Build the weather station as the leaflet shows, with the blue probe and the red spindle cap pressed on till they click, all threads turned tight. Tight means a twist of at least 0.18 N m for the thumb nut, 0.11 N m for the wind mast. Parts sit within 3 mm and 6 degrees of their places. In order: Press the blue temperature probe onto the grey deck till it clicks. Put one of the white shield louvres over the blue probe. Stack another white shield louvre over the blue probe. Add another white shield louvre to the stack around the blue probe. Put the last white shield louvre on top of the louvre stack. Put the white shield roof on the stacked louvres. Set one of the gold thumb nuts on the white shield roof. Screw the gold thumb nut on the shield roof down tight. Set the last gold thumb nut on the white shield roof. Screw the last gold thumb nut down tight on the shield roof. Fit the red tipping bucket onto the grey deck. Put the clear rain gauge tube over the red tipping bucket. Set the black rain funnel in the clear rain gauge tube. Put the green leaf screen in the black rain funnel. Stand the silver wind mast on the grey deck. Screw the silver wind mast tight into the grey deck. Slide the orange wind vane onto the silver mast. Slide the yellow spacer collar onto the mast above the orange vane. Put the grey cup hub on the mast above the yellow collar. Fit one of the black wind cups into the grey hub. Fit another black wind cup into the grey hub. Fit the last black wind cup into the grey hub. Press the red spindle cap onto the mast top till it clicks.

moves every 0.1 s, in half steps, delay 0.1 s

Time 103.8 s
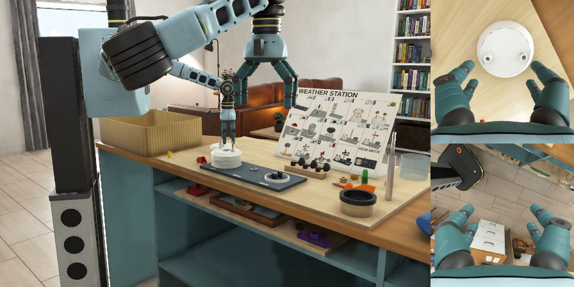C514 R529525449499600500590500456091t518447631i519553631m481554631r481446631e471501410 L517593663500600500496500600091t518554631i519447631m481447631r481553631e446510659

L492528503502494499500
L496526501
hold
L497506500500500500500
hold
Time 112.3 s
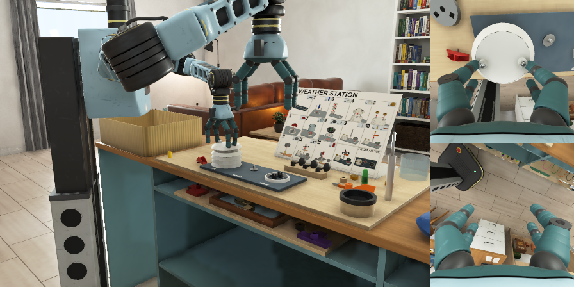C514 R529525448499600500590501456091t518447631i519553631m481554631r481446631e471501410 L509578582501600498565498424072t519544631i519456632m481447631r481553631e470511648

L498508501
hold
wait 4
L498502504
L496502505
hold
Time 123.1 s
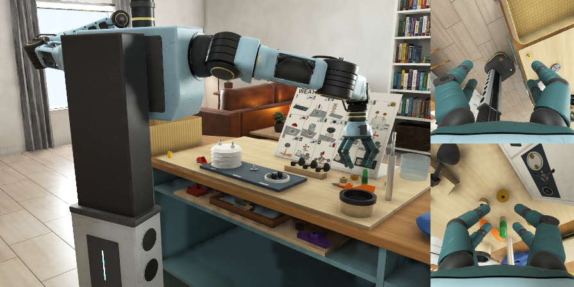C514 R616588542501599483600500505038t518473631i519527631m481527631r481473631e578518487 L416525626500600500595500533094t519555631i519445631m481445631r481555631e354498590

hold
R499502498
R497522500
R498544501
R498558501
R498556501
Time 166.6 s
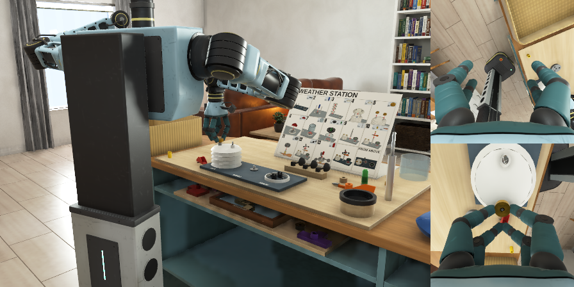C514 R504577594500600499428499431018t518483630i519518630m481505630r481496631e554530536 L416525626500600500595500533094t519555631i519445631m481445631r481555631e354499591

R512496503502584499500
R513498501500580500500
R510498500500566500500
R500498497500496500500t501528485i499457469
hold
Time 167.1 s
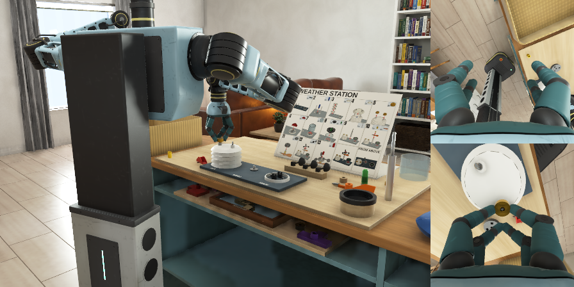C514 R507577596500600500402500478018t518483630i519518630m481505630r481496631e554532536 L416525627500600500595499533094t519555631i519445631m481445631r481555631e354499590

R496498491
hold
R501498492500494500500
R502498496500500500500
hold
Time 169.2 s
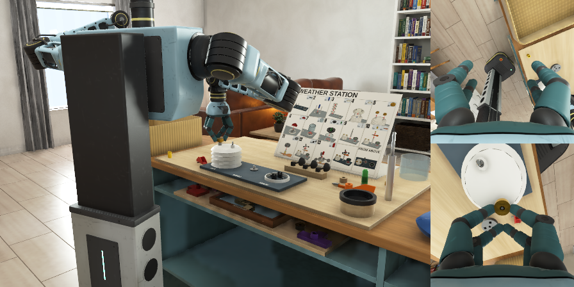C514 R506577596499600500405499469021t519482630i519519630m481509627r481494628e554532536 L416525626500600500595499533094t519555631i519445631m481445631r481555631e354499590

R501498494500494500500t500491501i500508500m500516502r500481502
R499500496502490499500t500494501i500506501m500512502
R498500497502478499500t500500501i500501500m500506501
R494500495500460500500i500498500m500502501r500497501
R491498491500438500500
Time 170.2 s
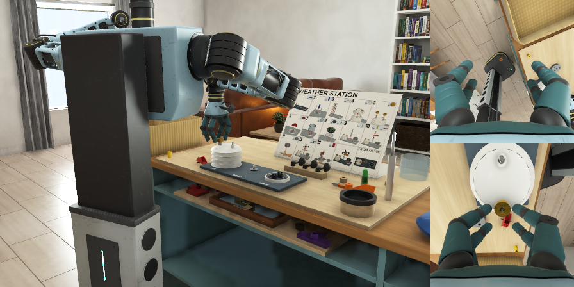C514 R505577594500600500427500431032t519476631i519524631m481526631r481474631e554529536 L416525626500600500595499533094t519555631i519445631m481445631r481555631e354499591

hold
Rm500498500r500502500
Rt500505500i500496500m500496500r500505500
Rm500496500
R500500500t500505500i500496500m500496500r500505500
Rt500505500i500496500m500496500r500504500
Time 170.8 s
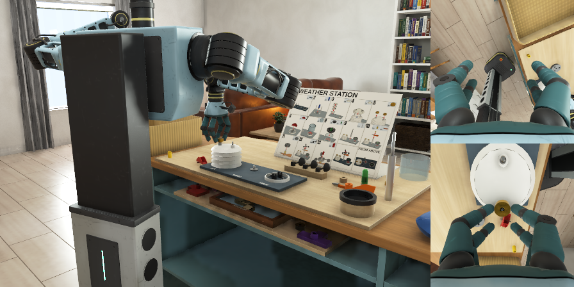C514 R504577594500600500428500430025t519480631i519521631m481522631r481478631e554529536 L416525626500600500595499533094t519555631i519445631m481445631r481555631e354499591

Rt500501500i500496500m500496500r500504500
R500498497500502500500i500501500m500496500r500504500
Rm500496501r500504501
Rm500496501r500504501
R500500497500502500500m500495500r500505500
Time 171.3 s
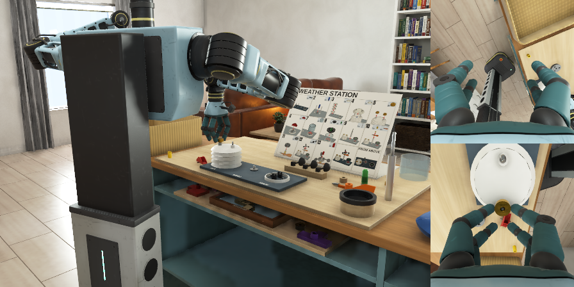C514 R504577594500600500428500431025t519481631i519522631m481517631r481484631e554529537 L416525626500600500595499533094t519555631i519445631m481445631r481555631e354499591

Rm500494500r500506500
R500500497502504499500m500494500r500506500
Rm500495500r500506500
R502498499500506500500m500494500r500506500
R502498499500510500500m500494500
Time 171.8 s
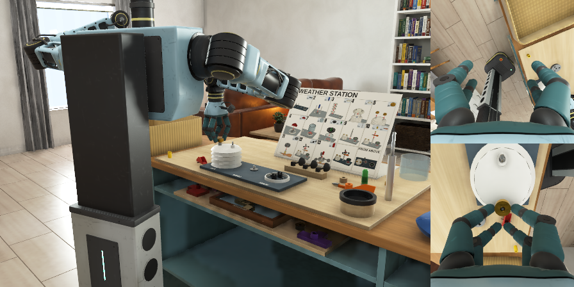C514 R504577595500600500427500432025t519481631i519522631m481510631r481491632e554529537 L416525626500600500595500533094t519555631i519445631m481445631r481555631e354499591

R502498499500516500500t500510497i500486496m500487494r500513494
R504500499500522500500t500521490i500469485m500472481r500528480
R504500499500526500500t500530483i500457472m500462466r500539465
R504498499500528500500t500530483i500458472m500462466r500539465
R504498499500530500500i500457471m500462466r500539465
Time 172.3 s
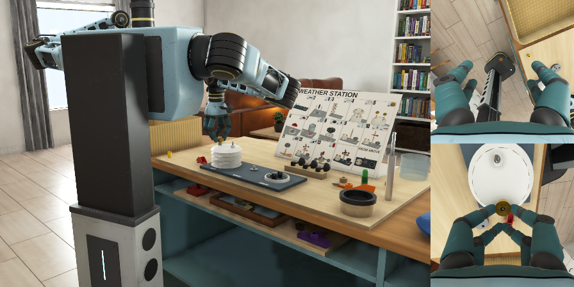C514 R505577595500600500419500442018t519484630i519519630m481505630r481496630e554530537 L416525626500600500595500533094t519555631i519445631m481445631r481555631e354499591

R504498499500530500500
R504498499500528500500
hold
hold
R500498497502506499500
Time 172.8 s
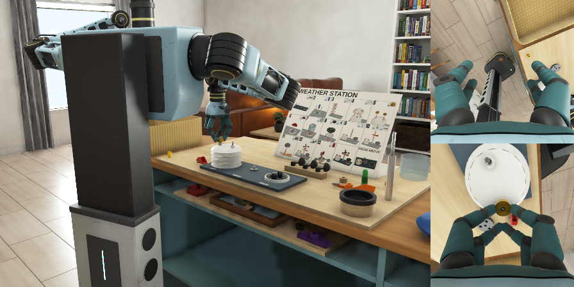C514 R506577595500600499410500456018t518484630i519518630m481505630r481496630e554531536 L416525626500600500595500533094t519555631i519445631m481445631r481555631e354499590

hold
hold
hold
R500498497500506500500
R500498497500512500500
R503498498500520500500
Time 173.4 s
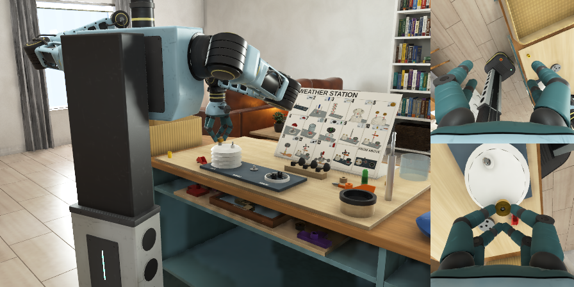C514 R506577595500600500409500458018t518484630i519518630m481505630r481496630e554531536 L416525626500600500595500533094t519555631i519445631m481445631r481555631e354499590

R503498498500524500500
R503498498500520500500
hold
hold
hold
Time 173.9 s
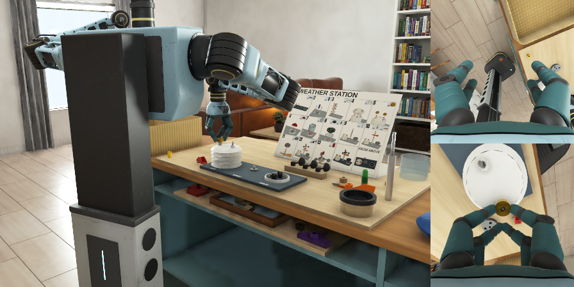C514 R506577596500600499405500469018t518484630i519518630m481505630r481496630e554531536 L416525626500600500595500533094t519555631i519445631m481445631r481555631e354499590

hold
Rt500515494i500475489m500478486r500523486
Rt501500500i500501500m500499500r500499500
Rt500498500i500502500m500502500r500498500
R500498497t500496500i500504500m500504500r500496500
R500498497t500490500i500510500m500515500r500485500
Rt500487500i500512500m500519500r500481500
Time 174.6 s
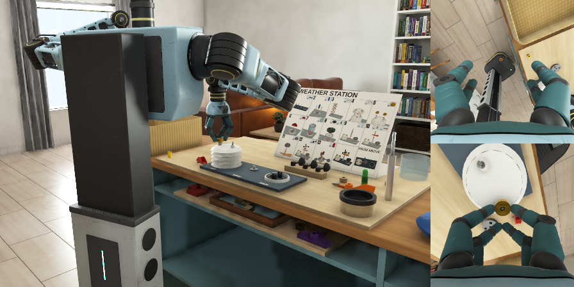C514 R506577596500600499405500469024t518481630i519521631m481508631r481492631e554531536 L416525626500600500595499533094t519555631i519445631m481445631r481555631e354499590

Rt500493500i500506500
Rt500500501i500499500
Rm500504500r500496500
hold
hold
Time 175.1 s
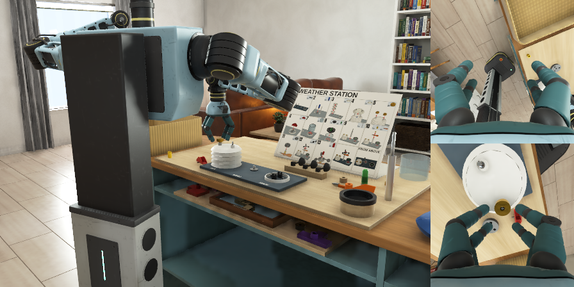C514 R506577596500600499405500470040t518472631i519528631m481526631r481474631e553531536 L416525626500600500595500533094t519555631i519445631m481445631r481555631e354499591

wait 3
R500498497
hold
R500480497
R500450497500496500500e510466510
R524430485500486500500e529452499
R562428463500472500500e556450468
R601444442501464502500
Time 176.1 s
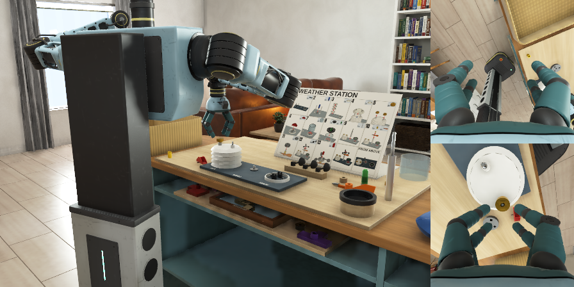C514 R507571595500600500405500468038t518473631i519527631m481527631r481473631e555528537 L416525626500600500595499533094t519555631i519445631m481445631r481555631e354499591

R630466427501460502500
R645484418500460500500
R650496414499460498500
R650498414497462500500
R650500414497462500500
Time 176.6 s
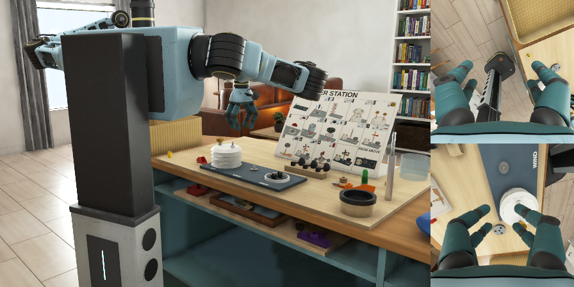C514 R530564583500600501416500445038t518473631i519527631m481527631r481473631e571522519 L416525626501600500595499533094t519555631i519445631m481445631r481555631e354499590

R652500413497462500500
R652500413499460498500
R652498413499460498500
R650498414499460498500
R649500416499462498500
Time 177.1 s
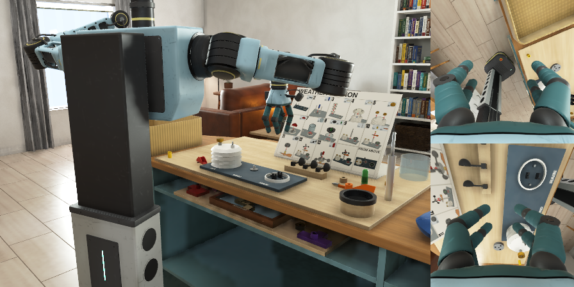C514 R560564567499600500434500425038t518473631i519527631m481527631r481473631e578516493 L416525626501600500595499533094t519555631i519445631m481445631r481555631e354499590

R649502416500462500500
R649508416502460499500
R649516416500460497500
R644530416500460497500
R641544419499460498500
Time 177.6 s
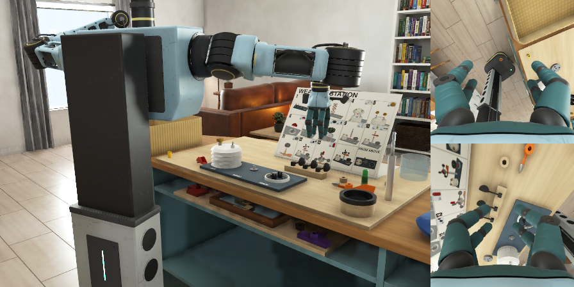C514 R589565552499600501455500410038t518473631i519527631m481527631r481473631e578509476 L416525626500600500595499533094t519555631i519445631m481445631r481555631e354499591

R639556420500460497500
R636566422500460497500
R633570424500462497500
R625576427500464497500
R606576439500470497500
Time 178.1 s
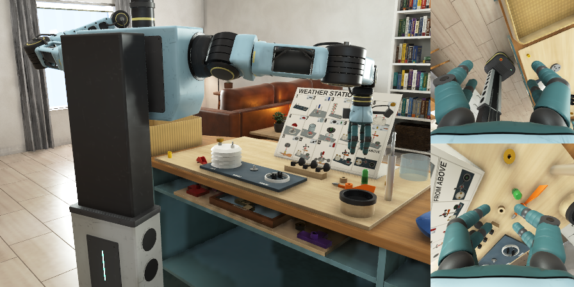C514 R617576537498600500481500402038t518473631i519527631m481527631r481473631e577509473 L416525626500600500595499533094t519555631i519445631m481445631r481555631e354499591

R576570455499478496500
R545556473499486496500
hold
hold
hold
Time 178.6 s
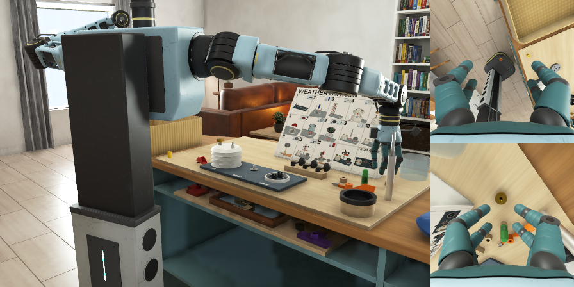C514 R632588528499600500495500400038t518473631i519527631m481527631r481473631e577514478 L416525626500600500595500533094t519555631i519445631m481445631r481555631e354499591

hold
hold
hold
hold
R496500501
hold
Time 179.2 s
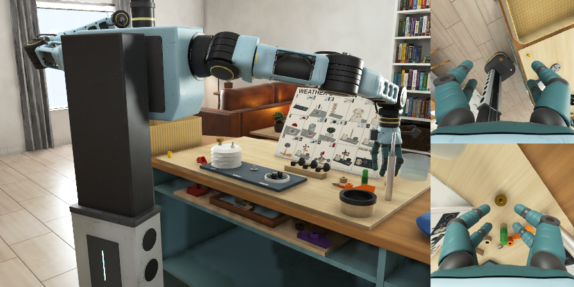C514 R632589529500600500496500400038t518473631i519527631m481527631r481473631e577515478 L416525626500600500595500533094t519555631i519445631m481445631r481555631e354499591

hold
hold
R497522502
R498544504500498500500
R498558504
R500556503
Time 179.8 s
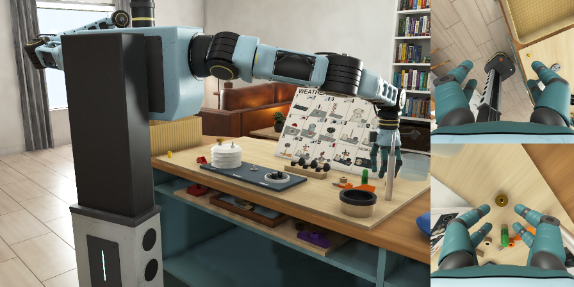C514 R632592529500600500496500400038t518473631i519527631m481527631r481473631e577516479 L416525626500600500595500533094t519555631i519445631m481445631r481555631e354499591

R498540501
hold
hold
hold
hold
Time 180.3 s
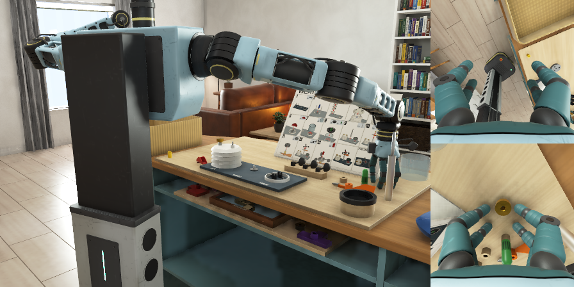C514 R632600530500600500497500400038t518473631i519527631m481527631r481473631e577519482 L416525626500600500595500533094t519555631i519445631m481445631r481555631e354499591

R499498498
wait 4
R499498498
hold
hold
R499498498t500506500i500495500m500494500r500506500
Ri500489500m500489500r500511500
Rt500506500m500495500r500505500
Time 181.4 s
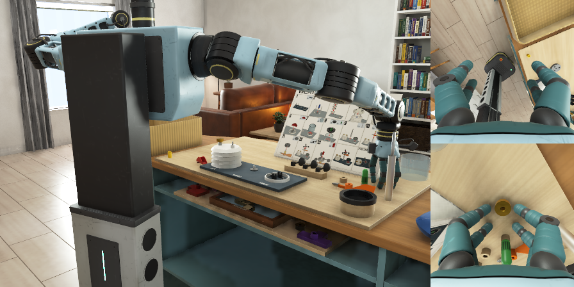C514 R632600530500600500497500400032t518476632i519525631m481524631r481476631e577519482 L416525626500600500595500533094t519555631i519445631m481445631r481555631e354499591

Rt500506500i500496500m500495500r500506500
Rt500504499i500497499m500496499r500505499
Rt500512495i500483493m500482493r500519493
R497492500t500519491i500470485m500471485r500529485
R492466506500490500500t500519491i500469484
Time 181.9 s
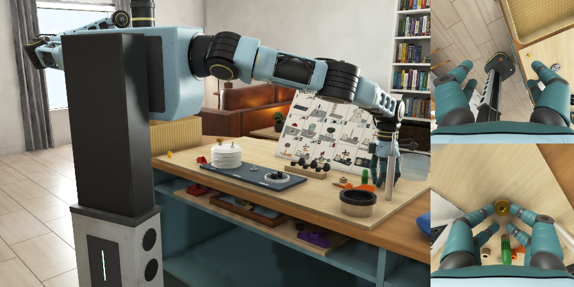C514 R632600529500600500497500400020t518482630i519518631m481509628r481492628e577519482 L416525626500600500595500533094t519555631i519445631m481445631r481555631e354499591

R486434518500476500500t500517493i500471486m500484492r500515491
R470404544500448500500t500515494i500473488m500487494r500513493
R453388568500418500500t500514495i500474489r500512494
R441378586500398500500i500475489m500489494r500511494
R433378595500386500500t500513496i500477490m500490495r500510495
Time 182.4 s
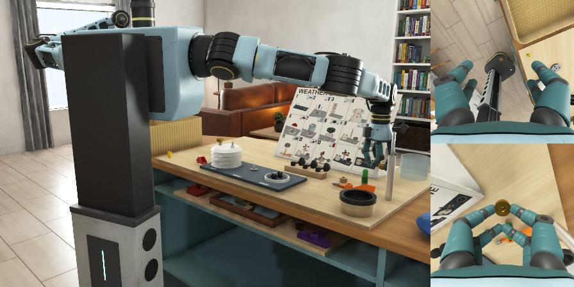C514 R628585537500600500525500403019t518483630i519518631m481506627r481495627e578515480 L416525626500600500595500533094t519555631i519445631m481445631r481555631e354499591

R421386596500380503500t500512496i500478491m500491496r500509496
R406402595500376503500i500480492m500493497r500508497
R385428590498374501500t500511496i500481492m500494497r500506497
R368452587500374500500t500510497i500483494m500495498r500505498
R353474580500376500500t500509497i500484494m500496498r500504498e503500535
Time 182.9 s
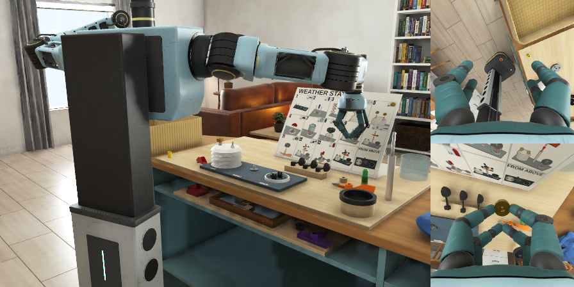C514 R610566555501600500587499451019t518482631i519518631m481506627r481494628e579512484 L416525626500600500595500533094t519555631i519445631m481445631r481555631e354499591

R347486578500378503500m500497498
R343494573500378503500t500508498i500485495m500497499r500503499
R342498571500380503500i500486495m500498499r500502499
R342498571500380503500
R341500570500380503500i500487495m500498499
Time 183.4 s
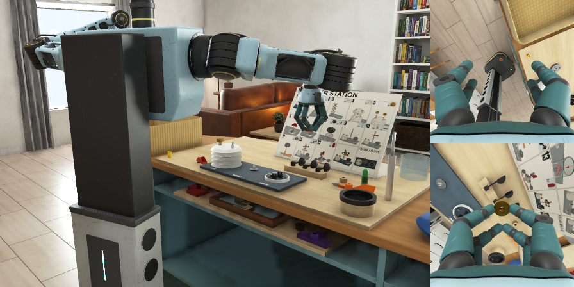C514 R581564570501600500595499531020t518482631i519518631m481507628r481494628e579513492 L416525626500600500595500533094t519555631i519445631m481445631r481555631e354499591

R339502567500380503500t501507498i500488496m500499500r500501500
R336504556501380502500i500489496m500500501r500500499
R334508540501378502500t500506498r500499500
R333514521501378502500i500490497m500501500
R336520504501384502500
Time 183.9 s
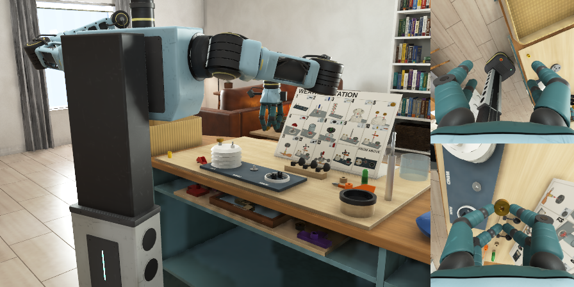C514 R550565581501600500543500590020t519481631i519518631m481508629r481493628e576517508 L416525626500600500595500533094t519555631i519445631m481445631r481555631e354499591

R344524491500394503500
R377530487500416503500i500488496m500499499r500501500
R415532487500440503500t500507498m500498499
R454526491501464502500i500487495m500497499r500502499
Rr500502499
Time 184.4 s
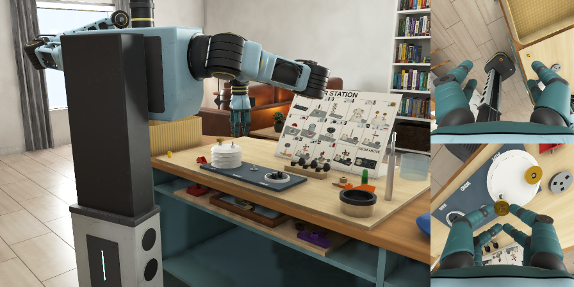C514 R524570580501600500483500598020t518482631i519518631m481508628r481493628e571521519 L416525626500600500595500533094t519555631i519445631m481445631r481555631e354499591

hold
Ri500488496
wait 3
Rm500499500r500501500
R503500498
hold
Ri500489497
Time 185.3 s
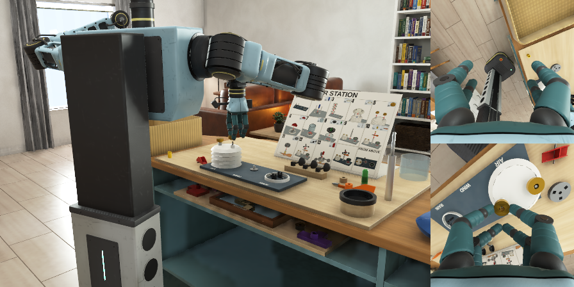C514 R523572580500600500478500597020t518481631i519518631m481507628r481493628e570522520 L416525626500600500595500533094t519555631i519445631m481445631r481555631e354499591

Rm500500499
Rt500506498r500500499
Ri500490496m500501500r500499500
hold
Rt500507498i500487496m500498500r500502500
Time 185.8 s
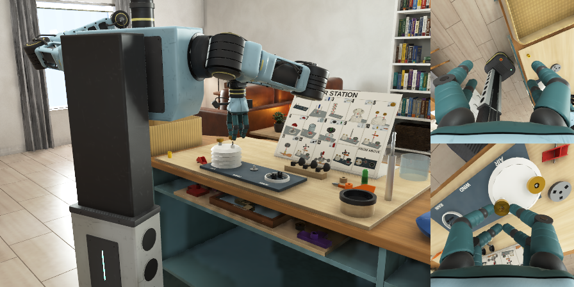C514 R523572580500600500478500597020t518481631i519518631m481508628r481493628e570522520 L416525626500600500595500533094t519555631i519445631m481445631r481555631e354499591

R503500498500500503500t500508497i500486495m500497499r500503499
R503502498501500504500t500509497m500496498r500504498
R503506498t500508497i500487495m500498499r500502499
R503510498501500504500
R503512498
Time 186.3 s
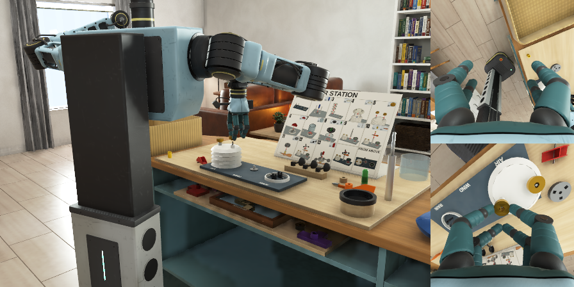C514 R523572580499600500478499597020t518482631i519518631m481507627r481494628e570522519 L416525626500600500595499533094t519555631i519445631m481445631r481555631e354499591

R500514497i500486495m500497499r500503499
R500514497t500509497i500484494m500496498r500504498
R500514497
R500510497
hold
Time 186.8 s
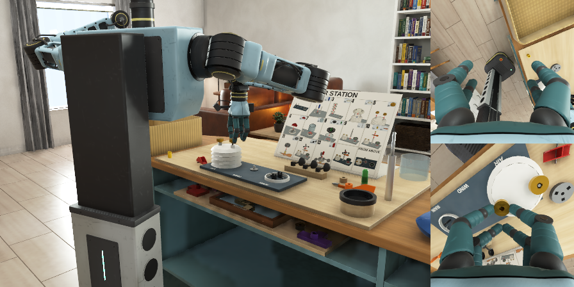C514 R523575580497600500478499597020t518481631i519518631m481507627r481494627e570523518 L416525626500600500595500533094t519555631i519445631m481445631r481555631e354499591

hold
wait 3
R502500496500504500500
R503500493500520500500
R502500489500544500500
R502500482500584500500
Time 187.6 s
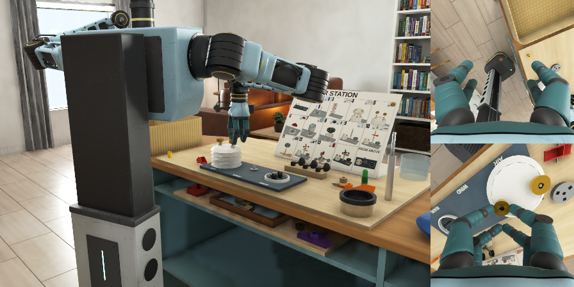C514 R523576580497600500480499598020t518482631i519518631m481507627r481494627e570524518 L416525626500600500595499533094t519555631i519445631m481445631r481555631e354499591

R498500477500620500500
R495500472500644500500
R489500471500656500500
R484500474500662500500i500484493m500496498r500504498
R478500479499664498500t500510497
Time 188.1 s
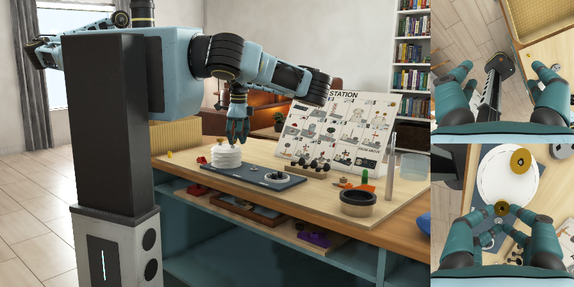C514 R523576577498600502543499590020t518482631i519518631m481507627r481494627e571526515 L416525626500600500595500533094t519555631i519445631m481445631r481555631e354499591

R474498484499666498500
R473500490500666500500i500483493m500495498r500505498
R472500495500664500500
R472500503500664500500e479518525
R473500507500664500500e482506530
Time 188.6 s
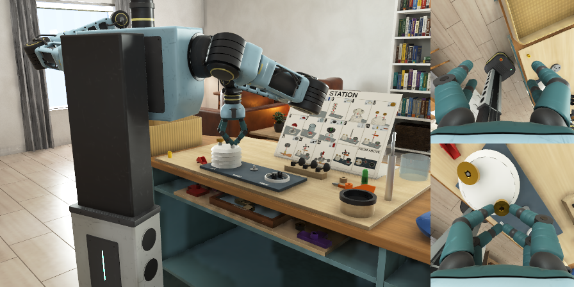C514 R518576574501600502600499491020t518481631i519517631m481507627r481494627e568531516 L416525626500600500595500533094t519555631i519445631m481445631r481555631e354499591

R476500515500664500500e484496533
R481500518500664500500e484494533
R486498522500664500500e486492532
R493498525500666500500e485498528
R499500526500666500500t500509497i500484494m500496498r500504498e490492524
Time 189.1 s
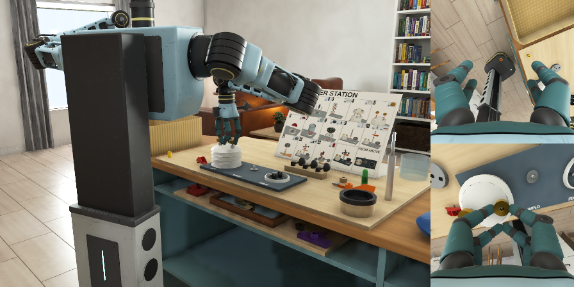C514 R514576577502600500547499412020t518481631i519517631m481507627r481494627e565532522 L416525626500600500595500533094t519555631i519445631m481445631r481555631e354499591

R506500525500666500500e490498517
R510500525502664499500
R517498520502664499500e495500506
R522500516500664500500
R525500511500664500500e503502493
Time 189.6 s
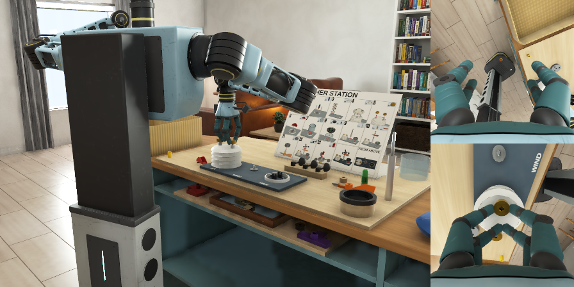C514 R515576582501600498433499426020t518481631i519517631m481507627r481494627e563532525 L416525626500600500595499533094t519555631i519445631m481445631r481555631e354499591

R528500505500664500500
R529500499500664500500
R527500493500656500500
R521500492500616500500
hold
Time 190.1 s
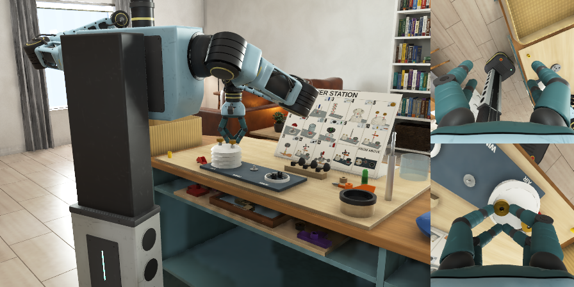C514 R520576584498600498404499527020t518481631i519517631m481507627r481494627e563534522 L416525626500600500595499533094t519555631i519445631m481445631r481555631e354498590

hold
hold
hold
hold
Rt500507498i500487496m500497499r500503499
